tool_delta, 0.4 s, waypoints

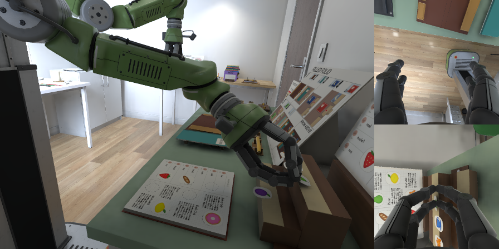R 184 186 298, 62 53 -57, -55 82 16, 0, tips 18 -7 146, 18 5 146, -18 7 146, -18 -7 147. L -56 57 903, 0 100 0, -15 0 -99, 126, tips 18 74 147, 18 -74 147, -18 -74 147, -18 74 147. Base. Camera 284, 2 33 94, 100 -5 0

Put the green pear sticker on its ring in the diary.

R513506471488500495500t500502499i500496498m500494498r500505498 L500500500500500500500 B500500500
